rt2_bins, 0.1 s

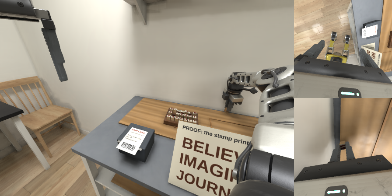R 243 -812 52, 2 -26 -96, -70 69 -21, 17. L 341 5 356, 0 0 -100, 0 -100 0, 110. Base. Camera 112 -58 395, 71 -56 -43, -62 -78 0

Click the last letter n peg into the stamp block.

0 131 138 139 129 129 128 236 128 128 128 128 128 128 0 128 128 128
